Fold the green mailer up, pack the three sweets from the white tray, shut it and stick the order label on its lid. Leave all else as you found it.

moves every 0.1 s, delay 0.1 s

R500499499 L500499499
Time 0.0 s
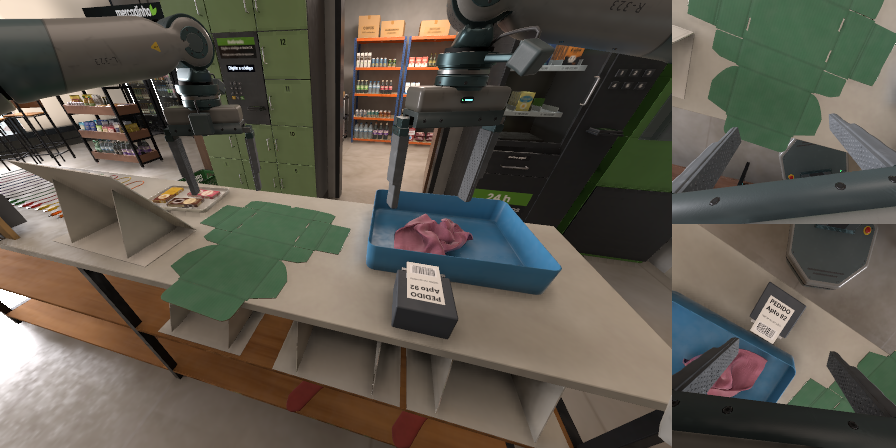C534 R540553340500600500401500483128e617502308 L436563372500600500599500517128e388511303

R500497499 L500497499
R500492499e499494502 L500492499e502495502
R499485499e499486502 L500485498e501487502
R499476498e499477502 L499476498e501478502
R499469498e498471502 L499469498e502472502
R500462498e497468501 L499462499e503469502
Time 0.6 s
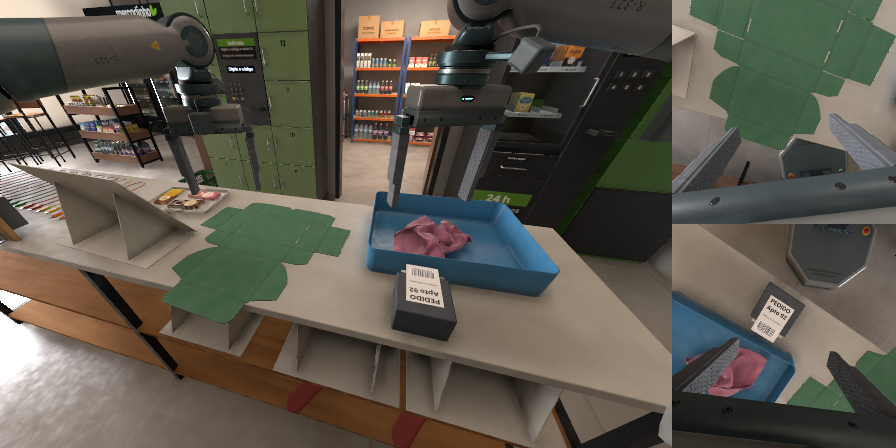C534 R540553340500600500401500483128e617501308 L436562372500600500599500517128e388509303

R500463499e497468501 L500463499e503469502
R500465499e498469501 L500465499e503470502
R500468499e498470502 L500468498e502471502
R499469499e498471502 L500469499e502471502
R499469499e498471502 L500469499e502471502
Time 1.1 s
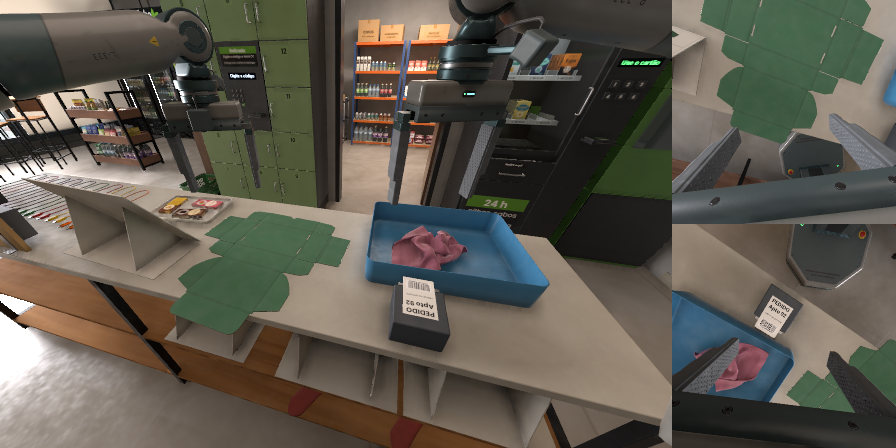C534 R541551340500600500401500483128e617502308 L436561372500600500599500517128e389510303

R499470498e498471502 L499470499e501472502
R500469498e499471502 L499469498e501472502
R500469498e499471502 L499470498e501472502
R500469499e499471502 L500470498e501472502
R499470499e499471502 L500470499e502472502
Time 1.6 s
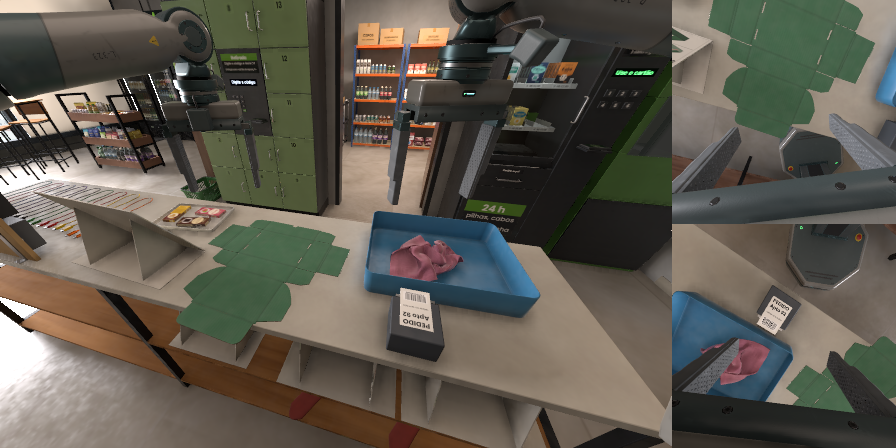C534 R541551340500600500401500483128e617501308 L436561372500600500599500517128e389509303

R499473499e499472502 L500472499e501473502
R499478499e500475503 L500478499e500476502
hold
L499493498
hold
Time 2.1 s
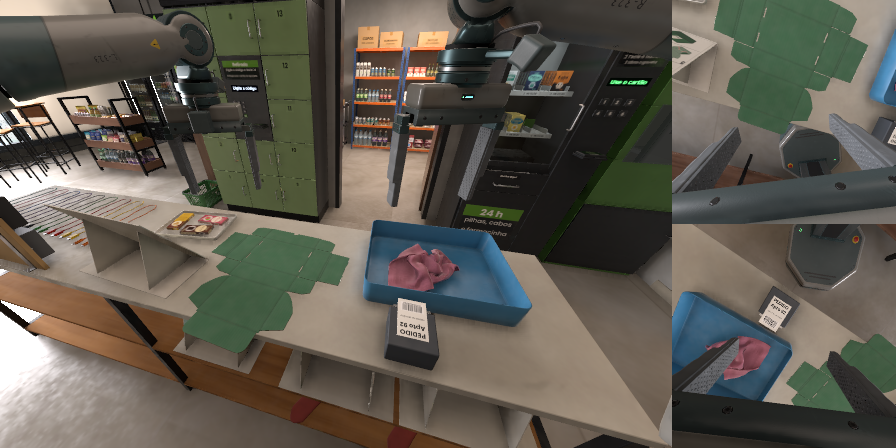C534 R540553340500600500401500483128e617502308 L436563372500600500599500517128e388510303

R500498499
hold
R500498498
hold
hold
B501503498
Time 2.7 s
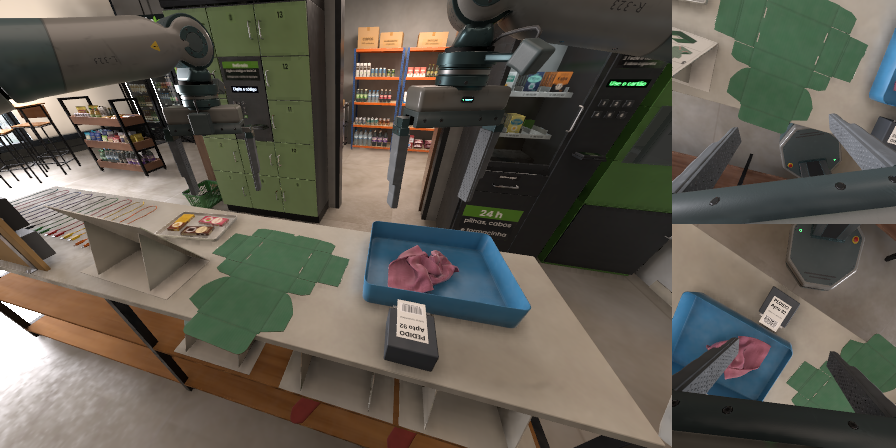C534 R541553340500600500401500483128e617502308 L436563372500600500599500517128e388510303

B503510494
B506519488
B509527483
B511535479
B513542475
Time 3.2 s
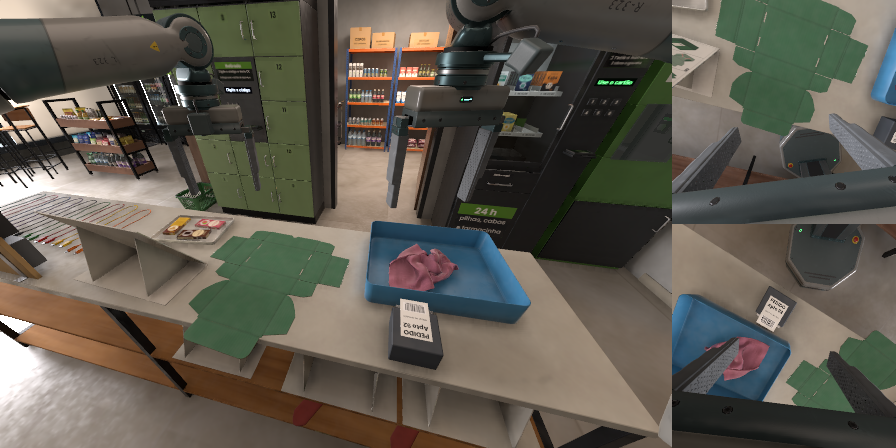C534 R540553340500600500401500483128e618502309 L435563372500600500599500517128e389511301

B516548470
B518553466
B520559463
B521563461
B523567459
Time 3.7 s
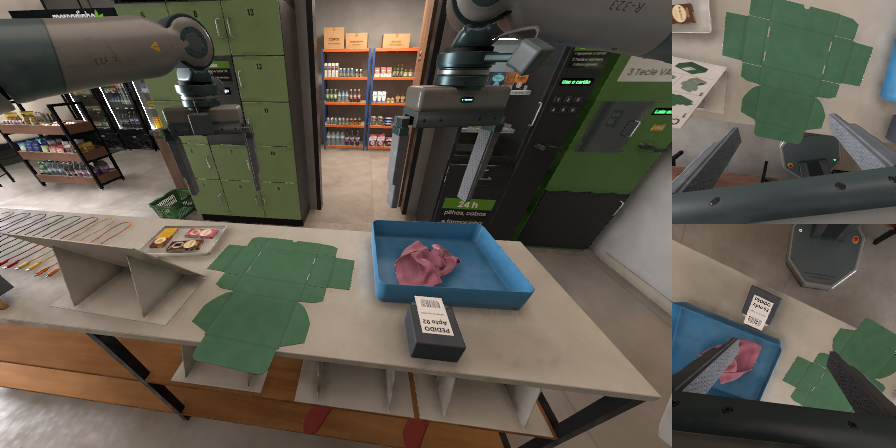C534 R540553341500600500401500483128e617502309 L435563372500600500599500517128e387510303

B524569457
B524571456
B524572455
B524572455
B524570456
